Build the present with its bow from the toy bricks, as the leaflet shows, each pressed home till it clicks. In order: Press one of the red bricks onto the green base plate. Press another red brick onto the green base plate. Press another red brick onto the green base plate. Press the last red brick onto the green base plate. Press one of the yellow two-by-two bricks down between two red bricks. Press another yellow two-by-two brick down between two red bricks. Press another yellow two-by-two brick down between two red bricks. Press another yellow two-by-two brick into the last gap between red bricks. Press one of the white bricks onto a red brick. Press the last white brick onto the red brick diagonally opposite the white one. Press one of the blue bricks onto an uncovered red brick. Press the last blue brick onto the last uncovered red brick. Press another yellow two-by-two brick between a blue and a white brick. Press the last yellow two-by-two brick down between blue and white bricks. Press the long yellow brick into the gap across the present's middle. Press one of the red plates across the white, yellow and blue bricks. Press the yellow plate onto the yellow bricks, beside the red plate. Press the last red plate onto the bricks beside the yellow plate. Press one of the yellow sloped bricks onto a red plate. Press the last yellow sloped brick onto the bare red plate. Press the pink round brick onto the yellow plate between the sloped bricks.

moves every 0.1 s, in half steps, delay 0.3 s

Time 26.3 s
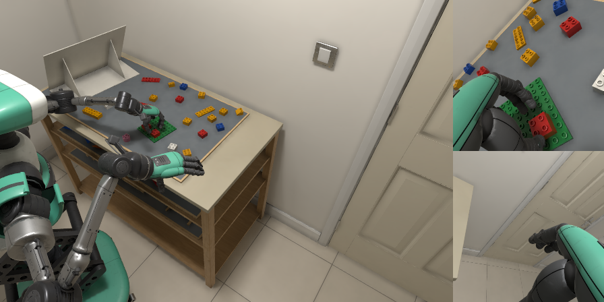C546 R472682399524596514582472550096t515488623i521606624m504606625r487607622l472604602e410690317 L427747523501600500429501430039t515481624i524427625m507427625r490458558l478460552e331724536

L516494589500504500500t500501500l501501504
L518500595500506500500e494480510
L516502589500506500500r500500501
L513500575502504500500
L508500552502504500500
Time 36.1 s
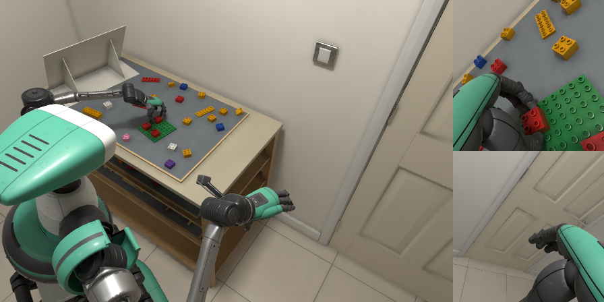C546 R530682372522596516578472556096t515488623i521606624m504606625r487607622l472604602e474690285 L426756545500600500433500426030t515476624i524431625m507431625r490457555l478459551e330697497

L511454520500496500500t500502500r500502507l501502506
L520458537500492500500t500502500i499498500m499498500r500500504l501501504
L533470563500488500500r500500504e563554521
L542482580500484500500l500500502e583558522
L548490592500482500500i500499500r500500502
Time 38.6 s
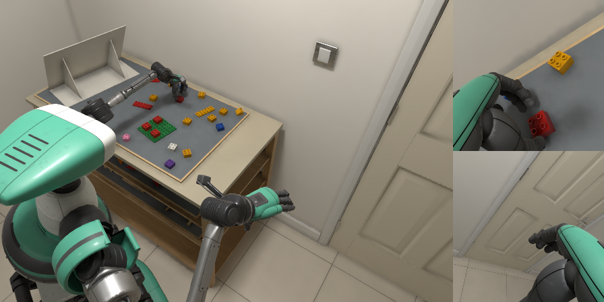C546 R530682372522596516578472556096t515488623i521606624m504606625r487607622l472604602e474690285 L448753586500600500456500410042t515482624i524424626m506425625r490460566l478461559e380711502

Lt500496500i500505500m500505500
Lt500496500i500505500m500505500
Lt500499500i500501500m501500500
Lt501490498i499505499m500503499r500500499l501500499
Lt502480494i499509497m500508496r500500497l501500497
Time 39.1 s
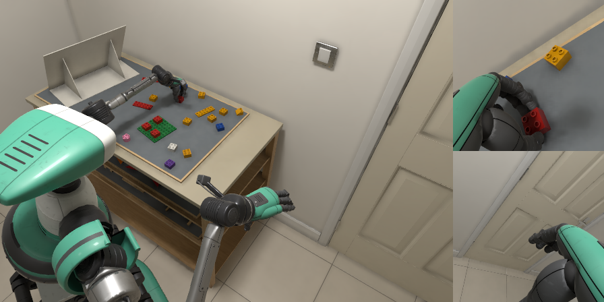C546 R530682372522596516578472556096t515488623i521606624m504606625r487607622l472604602e474690285 L448756586500600500457500410029t515476625i524432626m506432626r490460566l478461559e380712501

Lt502474492i499513496m499512495
Lt502476492r500500497l501500497
Lt502475492i498514496m499513496r500500497
L500494500l500500498
L500486500r499500497l500500498
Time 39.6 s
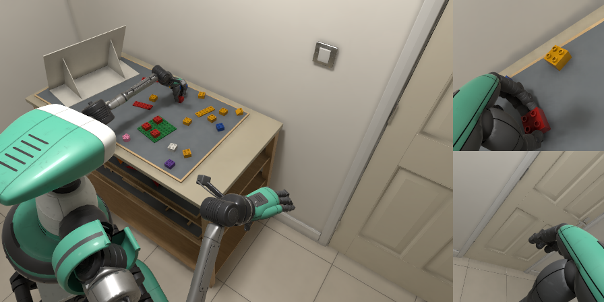C546 R530682372522596516578472556096t515488623i521606624m504606625r487607622l472604602e474690285 L448756586500600500457500410026t515474624i524433625m506433625r491460562l479461556e380712501

L498472498
L498462492500502500500m500512495r500499497l500499498
L495458478500504500500
L494462460498508500500e452500508
L487470440498510500500r499499499l500499499
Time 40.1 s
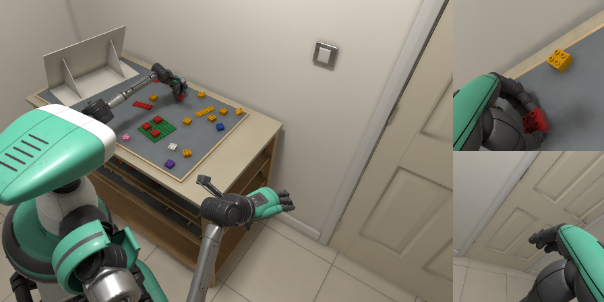C546 R530682372522596516578472556096t515488623i521606624m504606625r487607622l472604602e474690285 L448751585500600500456500410026t515474624i523433625m506433625r490460558l479460553e379711502

L484478421500514500500
L482484407500516500500
L482488399498518500500r500498499l500499499
L481490397498518500500
L481492397498518500500
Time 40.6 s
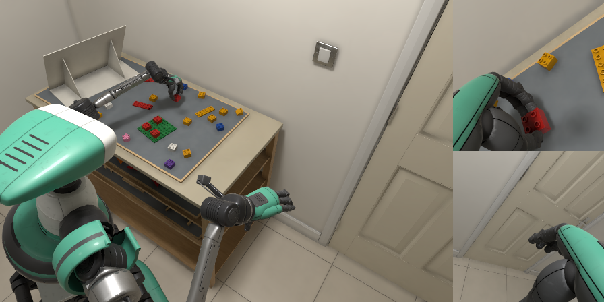C546 R530682372522596516578472556096t515488623i521606624m504606625r487607622l472604602e474690285 L445744569500600501448501415026t515474624i523433625m506433625r490459557l478459552e361713503

L482494401498516500500
L482498409496516500500
L485510425496514500500
L489526442498510502500
L494536464498506500500
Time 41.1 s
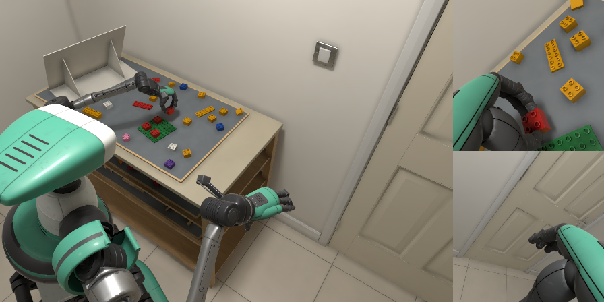C546 R530682372522596516578472556096t515488623i521606624m504606625r487607622l472604602e474690285 L440742542500600501435501424026t515474624i523433625m506433625r490457556l478458551e342708501

L497538482498504500500
L498530496
L500522498
hold
L500504500
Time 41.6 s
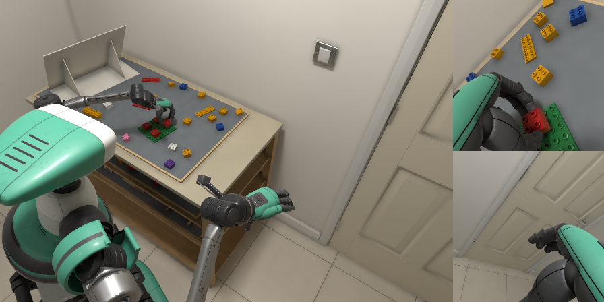C546 R530682372522596516578472556096t515488623i521606624m504606625r487607622l472604602e474690285 L438750534500600500431500427026t515474624i523433625m506433625r490457556l478458551e337706499

hold
hold
L498502500
L498508500
L498510500
L498508500
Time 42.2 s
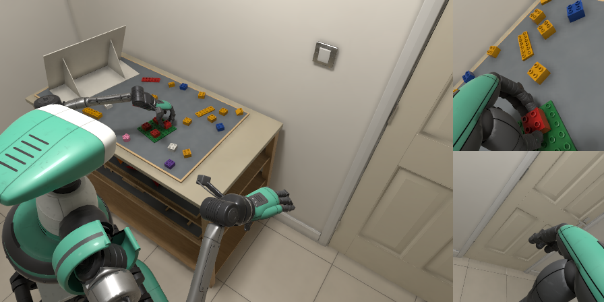C546 R530682372522596516578472556096t515488623i521606624m504606625r487607622l472604602e474690285 L438752534500600500431500427026t515474624i523433625m506433625r490457556l478458551e337706499

L498508500
L500510500
L500512500
L500514500
L500518500
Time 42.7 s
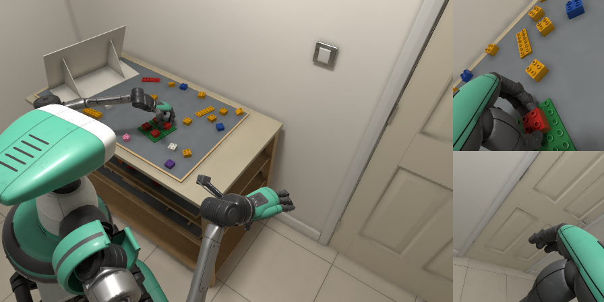C546 R530682372522596516578472556096t515488623i521606624m504606625r487607622l472604602e474690285 L438754534500600500431500427026t515474624i523434625m506433625r490457556l478458551e337706499

L500520500
hold
L498516500
hold
hold
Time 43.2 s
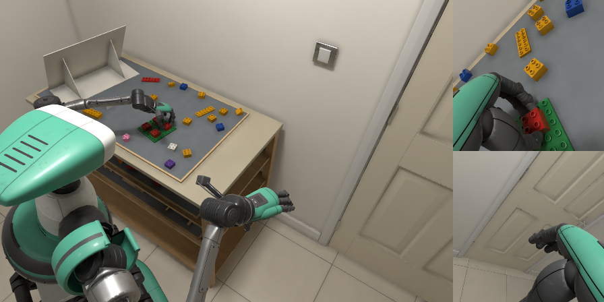C546 R529682371523596516578472556096t515488623i521606624m504606625r487607622l472604602e474690285 L438755534501600500431501427026t515475624i523434625m506434625r490457556l478458551e337707499

L500510500t501487497i499506499m500506499
L500504500t500501500i500501500m500501500
L500504500i500499500m500499500
L500502500t500501500i500499500m500499500
L498496498t500501500i500498500m500498500
L498484500t500502500i500497500m500497500
L500468502t500504500i500495500m500495500r500502503l500502503
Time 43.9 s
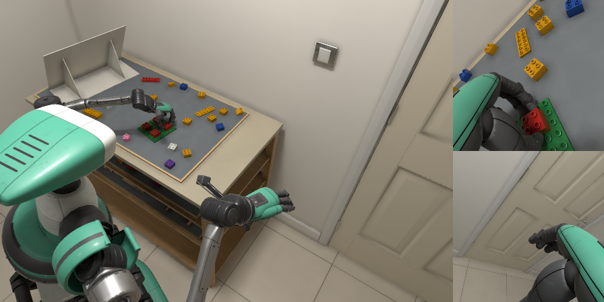C546 R530682372522596516578472556096t515488623i521606624m504606625r487607622l472604602e474690285 L438755534500600500431500427030t515477624i523433625m506432625r490457556l478458551e337707499

L498456506t500503500r500503504l500501503
L491454520500496500500r500502506l501502506
L482458539500490500500t500501500i500498500m500498500l501500503
L473470563500486500500t500502500i500497500m500497500l500500503
L464482584500484500500m500498500r500500502l500500502e500488502
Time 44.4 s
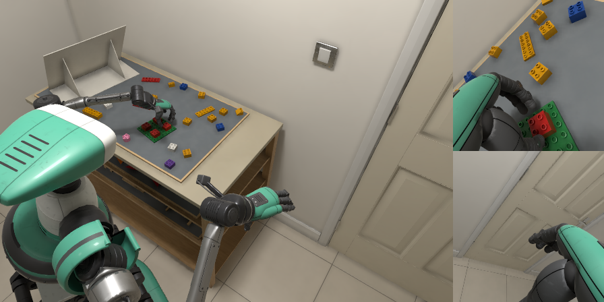C546 R530682372522596516578472556096t515488623i521606624m504606625r487607622l472604602e474690285 L437748535500600500431500427038t515480624i523427626m506427625r490459559l478459554e337705499

L458492596500482500500r500500502
L456492602502478500500r500500502
L456496602500478500500r500500502l500500501
L455496604500478500500
L456498600502480500500
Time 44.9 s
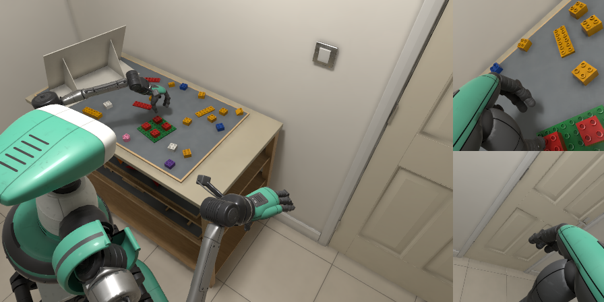C546 R530682372522596516578472556096t515488623i521606624m504606625r487607622l472604602e474690285 L430743552500600500441500419043t515482624i523424626m506424625r490460564l478460558e337703499

L460498594502480500500l501501501
L465502580502484500500
L475508559502488500500
L486510535502492502500
L493508516
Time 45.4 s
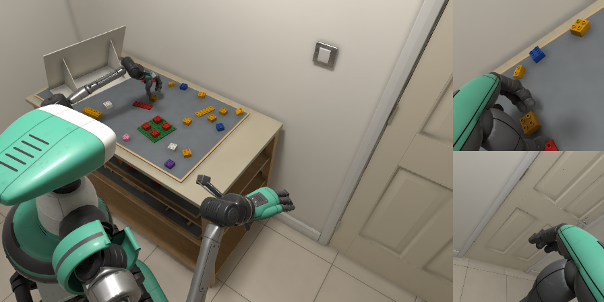C546 R530682372522596516578472556096t515488623i521606624m504606625r487607622l472604602e474690285 L419742579500600499457499410043t515482624i523424626m506424625r490460566l478460559e345707501

hold
hold
L500500500
hold
L500502500
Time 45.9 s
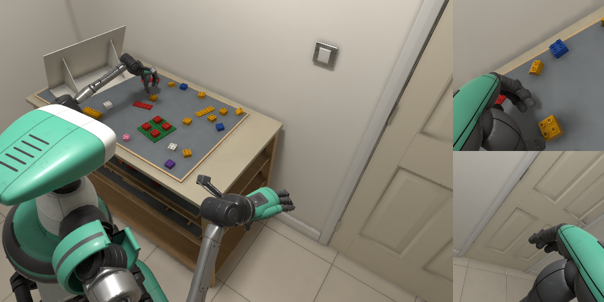C546 R530682372522596516578472556096t515488623i521606624m504606625r487607622l472604602e474690285 L415744588500600500463500407043t515482624i523424626m506424625r490460566l479461560e350709502

L502510498
L502520498
L500532500
L500540500
L500540498500498500500
L502534500t500497500i500503500m500503500
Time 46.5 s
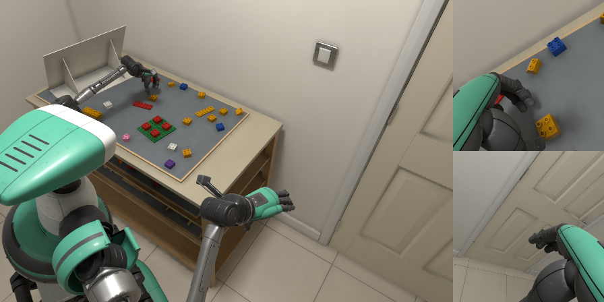C546 R530682372522596516578472556096t515488623i521606624m504606625r487607622l472604602e474690285 L415748588500600500463500407043t515482624i523424626m506424625r490460566l479461560e349710502

L500526500t500495500i500506500m500505500
L500516500t500495500m500505500
Lt500495500i500506500m500505500
L500502500t500496500i500506500m500505500
Lt500496500i500506500m500505500
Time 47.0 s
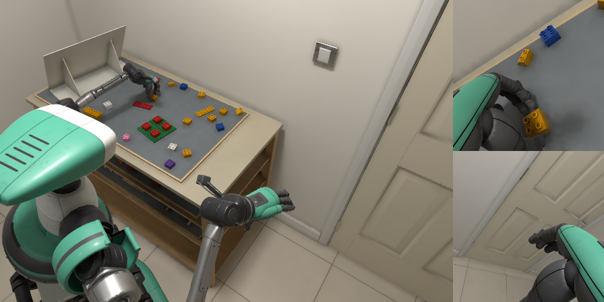C546 R530682372522596516578472556096t515488623i521606624m504606625r487607622l472604602e474690285 L415756587500600500464500407036t515479624i523428626m506428625r490460566l479461560e349712502

Lt500499500i500502500m500501500
Lt501489497i499505498m500504498r500500499l500500499
Lt502479494i499509497m499508497r500500497l500500497
Lt503473492i499513496m499511496l501500497
Lt503475492r500500497
Lt503475492i498514496m500512496r500500497l501499498
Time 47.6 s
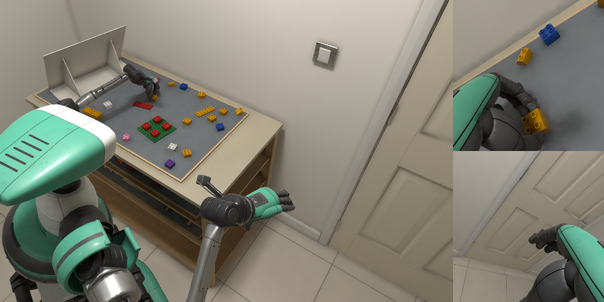C546 R530682372522596516578472556096t515488623i521606624m504606625r487607622l472604602e474690285 L415756588500600500464500407027t515475624i523433625m506433625r490460565l479461558e349712501

L500492500l501500498
L500484500r500500497l500500498
L500470498
L500462494m499512495r500499497l500500498
L501456484500504500500e484478501
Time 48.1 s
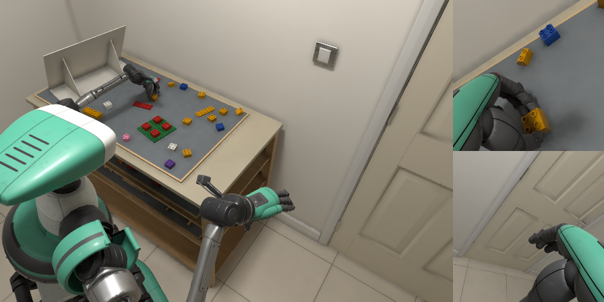C546 R530682372522596516578472556096t515488623i521606624m504606625r487607622l472604602e474690285 L415755588500600500464500407026t515474624i524434625m506433625r490460561l479461555e349712502

L503458470500506500500
L504466448500510498500r500499498l500499499
L507480428500514500500
L510488411500516500500
L512496399498518500500t502475492r499499499l500499499
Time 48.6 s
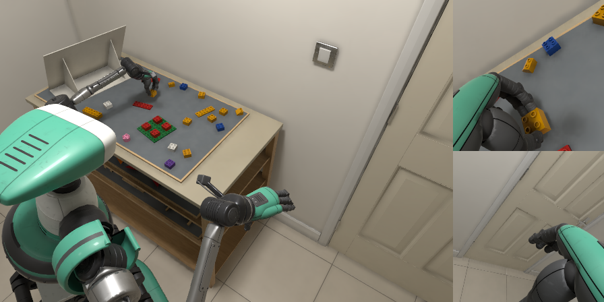C546 R530682372522596516578472556096t515488623i521606624m504606625r487607622l472604602e474690285 L416746583500600500461500408026t515474624i524434625m506433625r490459558l479461553e346708502

L511498393498520500500
L511500393498520500500
L511500393498518498500
L511500395498518498500
L510504401498518500500
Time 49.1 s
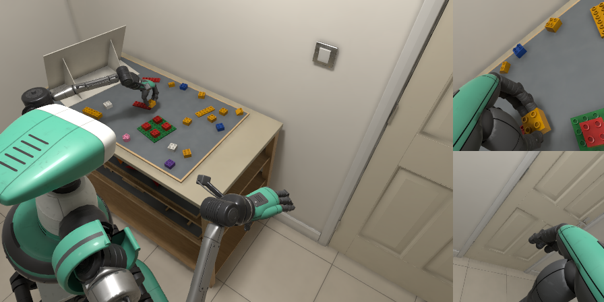C546 R530682372522596516578473556096t515488623i521606624m504606625r487607622l472604602e474690285 L418744558499600501447501415026t515474624i524434625m506433625r490458556l478459551e331697497

L508508412498518500500
L507512432498514500500
L506512452498508500500
L503512474498504500500
L502510490
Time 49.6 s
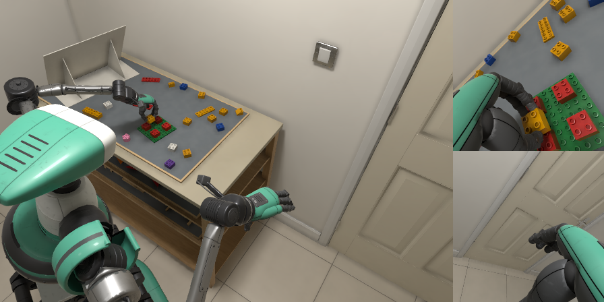C546 R530682372522596516578472556096t515488623i521606624m504606625r487607622l472604602e474690285 L420745532500600501434500425026t515474624i524434625m506433625r490458556l478459551e323683492

hold
hold
L500500500
hold
L498500500500500498500
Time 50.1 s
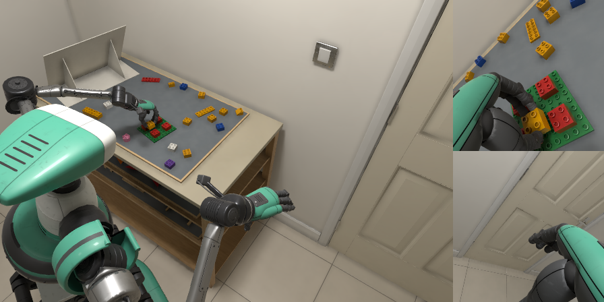C546 R530682372522596516578472556096t515488623i521606624m504606625r487607622l472604602e474690285 L421747528500600500432500427026t515474624i524434625m506433625r490458556l478459551e322682491

L498502500496502494500
L496504500489504488500
L496506502489502488500
L496506502492500490500
L498508500
L498508500
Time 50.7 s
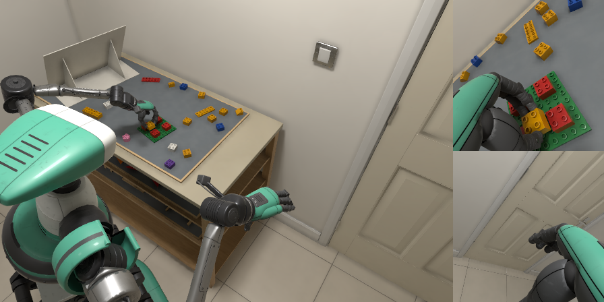C546 R530682372522596516578472556096t515488623i521606624m504606625r487607622l472604602e474690285 L421748527506600494431500428026t515474624i524434625m506433625r490458556l478459551e321679490

L498508502
L498504502502500502500
L500504498506500508500
L504506496511500512500
L504506496508500510500
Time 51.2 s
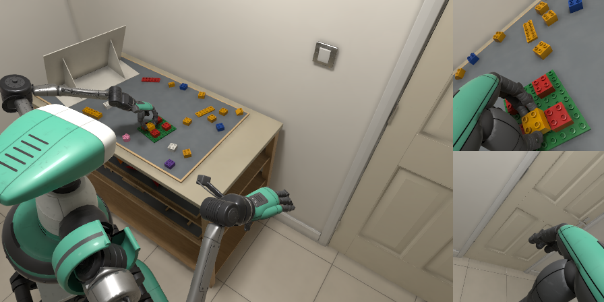C546 R530682372522596516578472556096t515488623i521606624m504606625r487607622l472604602e474690285 L420750528508599493431500428026t515474624i524434625m506433625r490458556l478459551e321679489

hold
L500500500
hold
L500500500502500500500
L500506498
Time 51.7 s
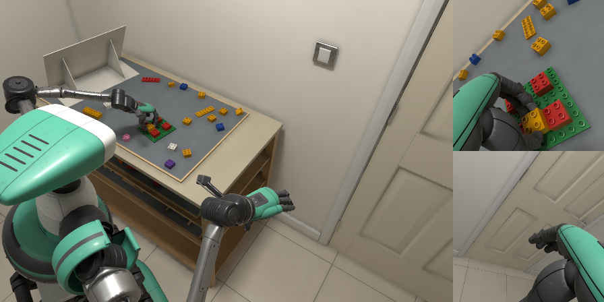C546 R530682372522596516578472556096t515488623i521606624m504606625r487607622l472604602e474690285 L421751527501600498431500428026t515474624i524434625m506433625r490458556l478459551e322681491

L500510498504500502500
L500512498
L500510500
L500510500
L500510500
L500510500
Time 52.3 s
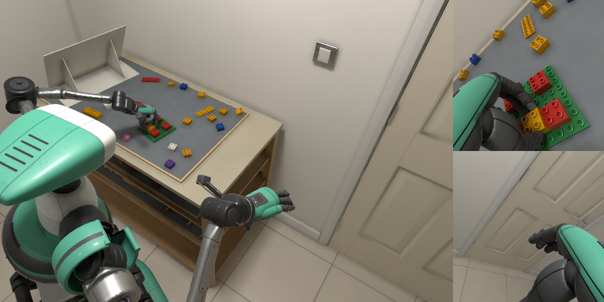C546 R530682372522596516578472556096t515488623i521606624m504606625r487607622l472604602e474690285 L421753527501600500431501428026t515474624i524434625m506433625r490458556l478459551e323682491

L500514500
L498518500
L498520500498500502500
hold
hold
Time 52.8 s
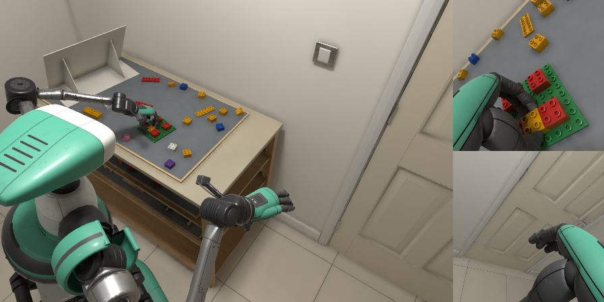C546 R529682371522596516578472556096t515488623i521606624m504606625r487607622l472604602e474690285 L421755527501600501431501428026t515474624i523434625m506434625r490458556l478459551e323683492

hold
L498510500t501487497i499507498m500506498
L498504500t500499500i500500501m500501500
Lt500501500i500499500m500499500
L500502500t500501500i500499500m500499500
L500494500t500502500i500498500m500498500
